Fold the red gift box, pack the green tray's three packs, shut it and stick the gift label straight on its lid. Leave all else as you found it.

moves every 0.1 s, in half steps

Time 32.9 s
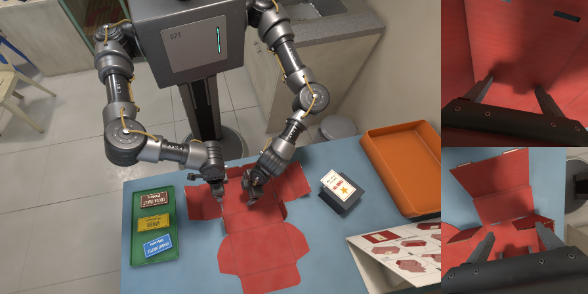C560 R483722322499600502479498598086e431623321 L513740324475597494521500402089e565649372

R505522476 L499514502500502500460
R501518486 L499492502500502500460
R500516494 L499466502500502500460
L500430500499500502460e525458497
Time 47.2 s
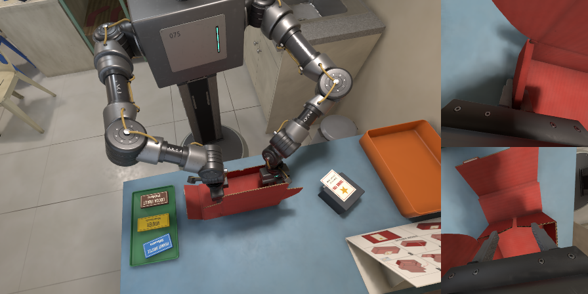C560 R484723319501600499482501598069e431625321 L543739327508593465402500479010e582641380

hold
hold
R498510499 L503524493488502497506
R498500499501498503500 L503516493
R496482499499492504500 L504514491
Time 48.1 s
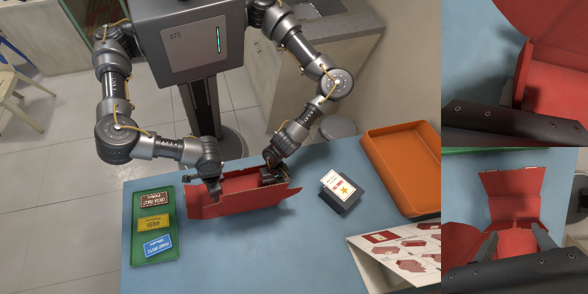C560 R480716319498600495464504593070e428618320 L543739327507593464402500480009e583641380

R459498495491464507496e484476498
R458502496491464507500
R458506496493464508500
R457506494493464508496
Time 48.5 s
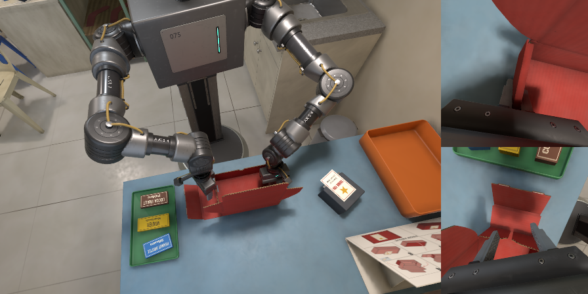C560 R469716319495599487438507578062e424614319 L543739327507593464402500480009e583641380

R458508492491464505500
R458508492491464505496
R459510490491464507500
R460508486491464507496
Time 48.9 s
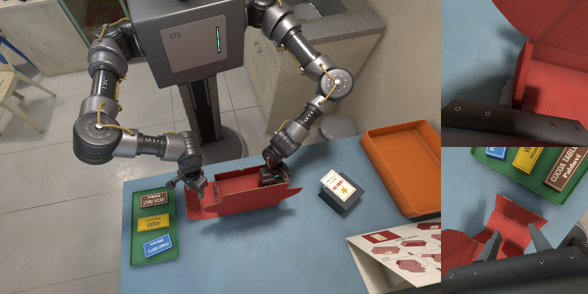C560 R460717318495598479419509559054e418613318 L543739327507593464402500480009e583641380

R462510483491464507500
R462510481491464505496
R463512479491464505500e453516494
R465512475491464507496e449520497 Le505514509
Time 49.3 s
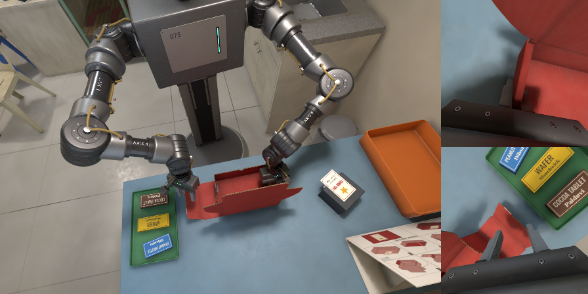C560 R452719314498596472407508535046e410614317 L543739327507593464402500480009e583641380

R465514475491464507500e446526496
R469518475491464505496e441528498
R473522476491464505500e447528503
R476530478491464507496
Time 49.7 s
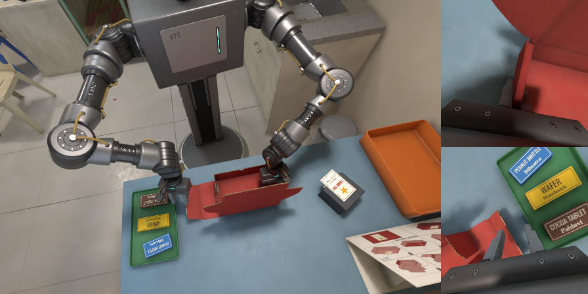C560 R445723309502594465400505508038e399619317 L543739327507593464402500480009e583641380

R482536480491464507500e455538504
R491540484491464505496e456548508
R496544488491466505500
R504552491492476503496
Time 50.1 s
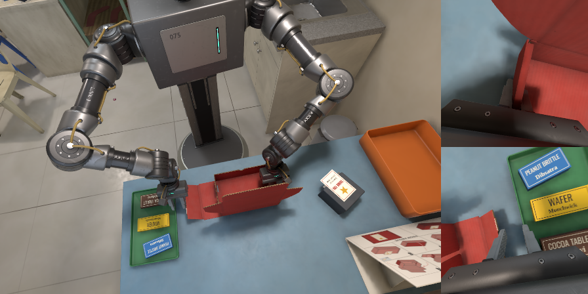C560 R443731306507592460401500484030e392628319 L543739327507593464402500480009e583641380

R509556493497488501500
R508540497500496500496
hold
R500520500503500499496
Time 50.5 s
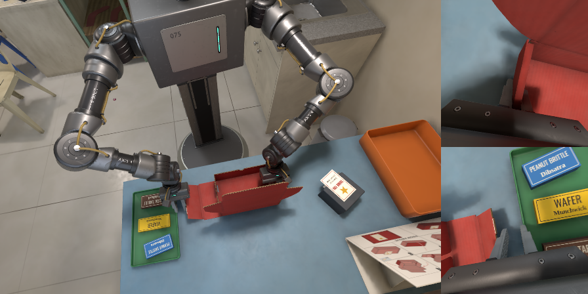C560 R444736306507591458402498480023e392632320 L543739327507593464402500480009e583641380

hold
R504520501503500497496
hold
R502520501505500498496
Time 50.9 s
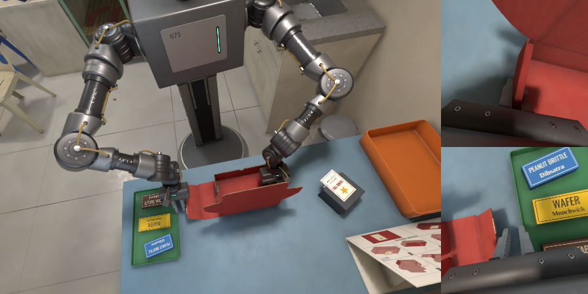C560 R444736306507591458402498480015e392632319 L543739327507593464402500480009e583641380

R502520501505500498500
R500520500503500497496
hold
R504520501505500498497
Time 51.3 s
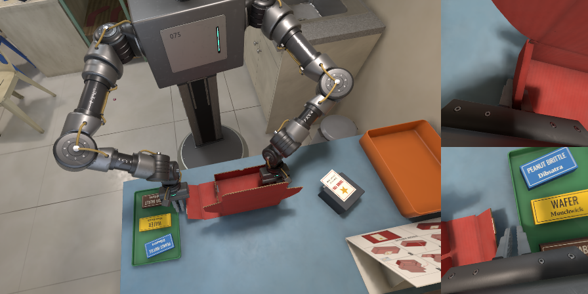C560 R444735306507591458402499480008e392632320 L543739327507593464402500480009e583641380

hold
R502520501504500500497
hold
hold
R501512498
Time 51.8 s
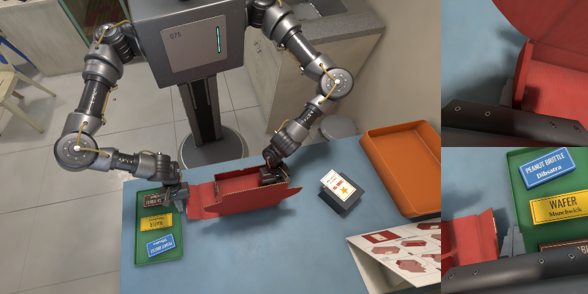C560 R444735306507591459402499480000e392632319 L543739327507593464402500480009e583641380

R503500499
R504494500
hold
hold
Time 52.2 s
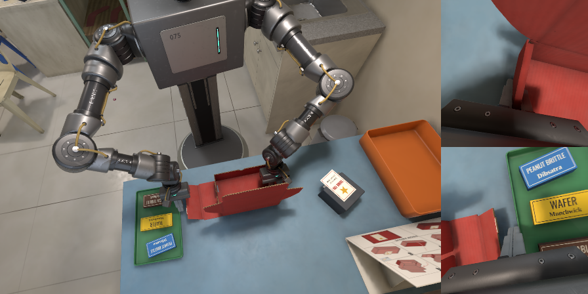C560 R445735306508591460402499480000e392631319 L543739327507593464402500480009e583641380

hold
hold
hold
hold
R501504496
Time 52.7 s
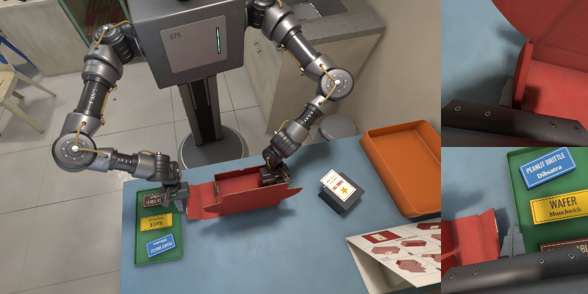C560 R445735306508591460402500480000e392631319 L543739327507593464402500480009e583641380

hold
hold
hold
R514506501
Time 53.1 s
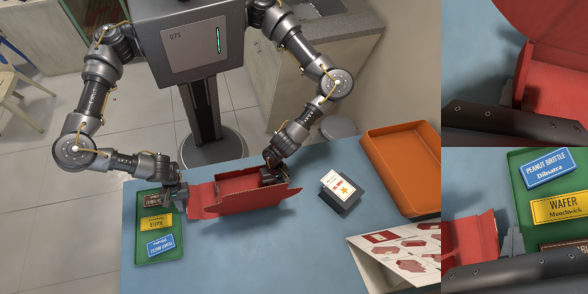C560 R445735306508591460402500480000e392632319 L543739327507593465402500480009e583641380

R528504505500500500514
R538482506
R545456507500500500528
R560442511e559458491
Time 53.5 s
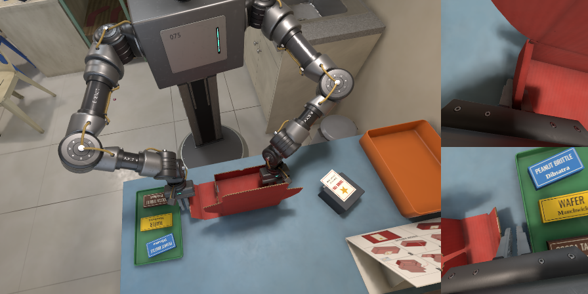C560 R451731307508591460402500480018e398630318 L543739327507593465402500480009e583641380

R574444514500500500525
R574452514
R565464510500500500516
R558474510
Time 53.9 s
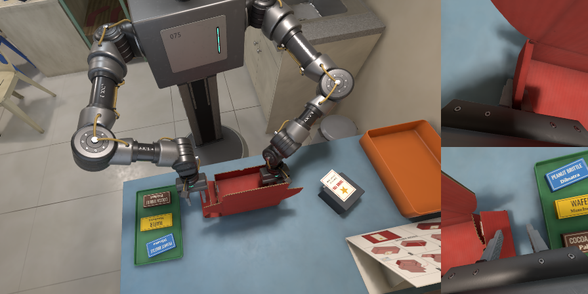C560 R465721310508591460402500480057e412623318 L543739327507593465402500480009e583641380

R556482511502500501513
R554494510
R552504510
R552510510500500500500
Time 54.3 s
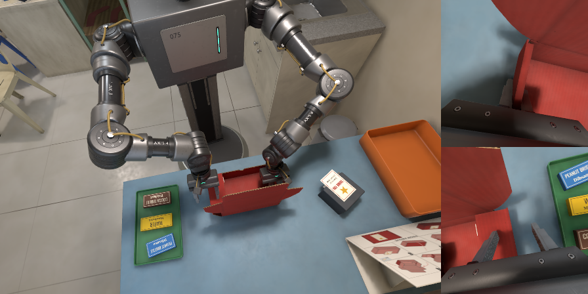C560 R476718312508591460402500480069e423622319 L543739327507593465402500480009e583641380

R554516511500500500504 L503514493
R550530509e550520515
R542544508500500500488
R528550505
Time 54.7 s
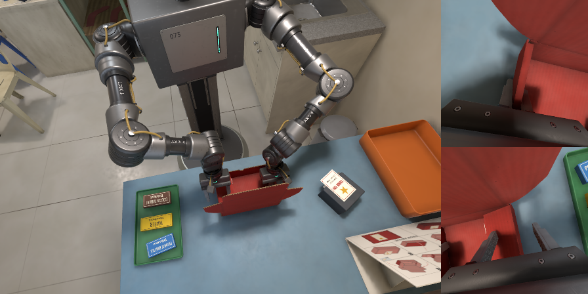C560 R486724314508591460402500481073e433627322 L543739327507593465402500480009e583641380

R513550501500500500476
R505546498
R503544499502498501494
R501538498
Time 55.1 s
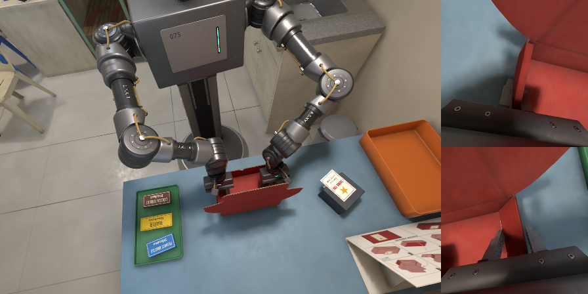C560 R488733314508591460402500480045e435634324 L543739327507593465402500480009e583641380

R499532497500500500460
R495518496500500500460
R489508496500500500467
R493504497
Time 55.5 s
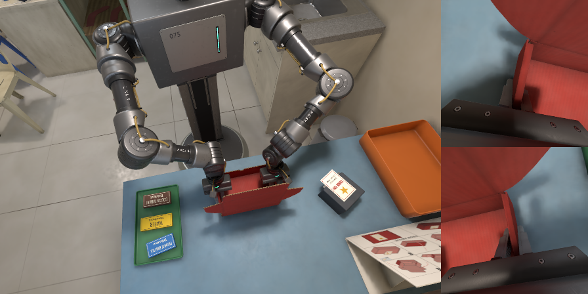C560 R486736314508591460402500480015e433636324 L543739327508593464402500480009e583641380

R494504498
hold
R497502497
R497500497
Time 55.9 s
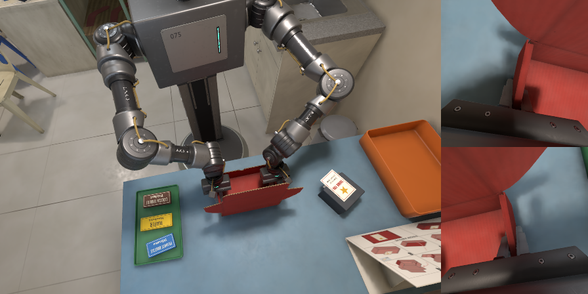C560 R485736314508591460402500480009e433636324 L543739327507593464402500480009e583641380

hold
hold
R499510497500500500509
R497520497
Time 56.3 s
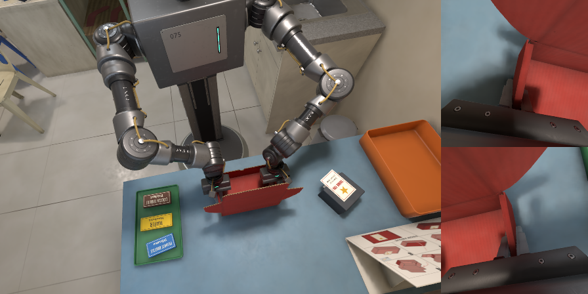C560 R485736314508591460402500480009e433636324 L543739327507593464402500480009e583641380

R497530497
R497536497502500501509
R497540497
R498538493
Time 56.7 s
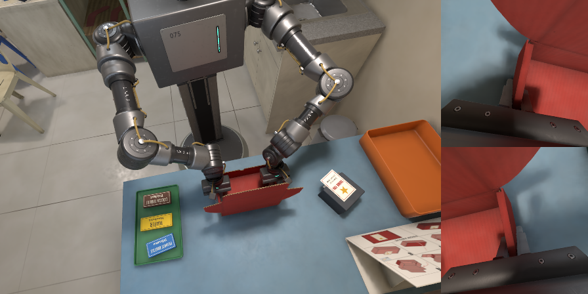C560 R485739315507593463402500481010e432638324 L543739327507593464402500480009e583641380

R497536490
R497538490
hold
hold
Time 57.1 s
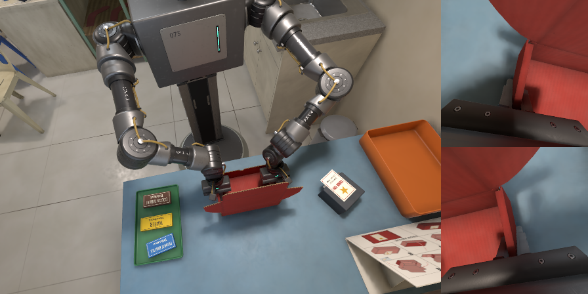C560 R485739315507593465402500481010e432638324 L543739327507593464402500480009e583641380

R498518488487500499520 L501508492490500498521
R498504488e506498500 L500502494
R500496489e506494500 L500496494
R499490491e503492499 L500488494
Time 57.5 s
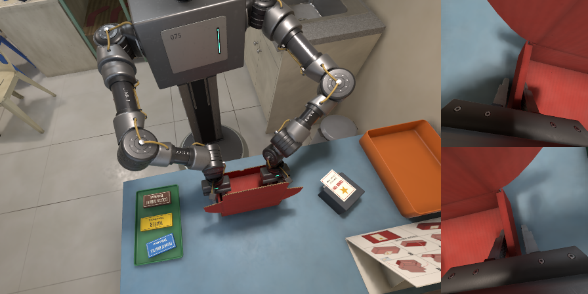C560 R484738314507592463402500481030e432637324 L543738326508592462402500480030e584641380

R499470497e500480496 L499470504
R499446502e499460491 L496444516
R500426506499506497500 L497424525497496501500
R498424510501516496500 L497420529501492503500
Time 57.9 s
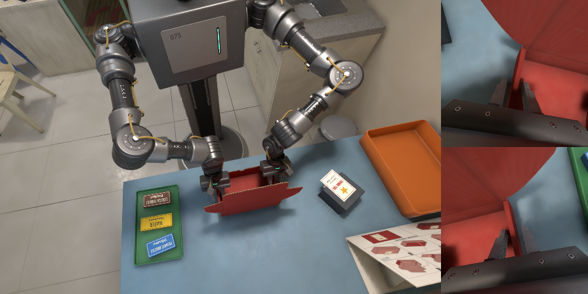C560 R484727315507592461401501484030e432630322 L543726330508591460402499478030e587635381

R493430508503526497500 L501434524504480506500e504454495
R488440508506534496534e512448498 L503450519507468509500e497458490
R479448511508538497500e510440497 L507458516509462510500
R467456517508538497500e507440498 L508458518509462510470
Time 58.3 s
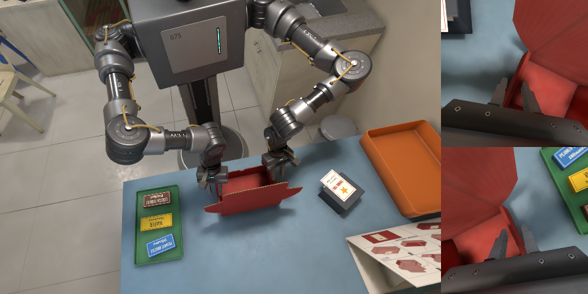C560 R481714317501593464400504508037e433619322 L544715334510594467410495457030e588626380

R459466522508536497500 L510458519508462512500
R450476523508536497500e488456497 L512460520508462512500e504452500
R444488521508536497500e481464495 L516462519508464512500e502442501
R443494520508538497500e476472495 L519462518509464510500e505436504
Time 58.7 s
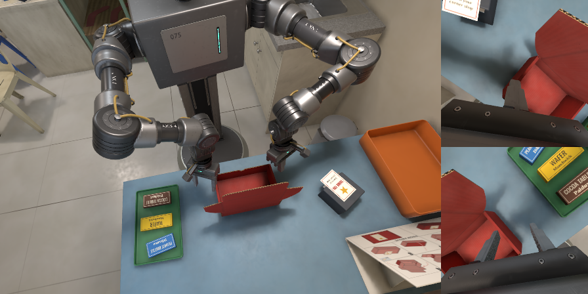C560 R472710321496595468405506530064e430610321 L547707337510596473423491437000e589616380

R440498517508538497500e470476495 L521462517508462512500e510452508
R442494511508536497500e462482492 L522462515508462512500
R439496506509536495500e444490489 L523462513508462512500
R441498503509538495500 L522462509508464512500e512456518
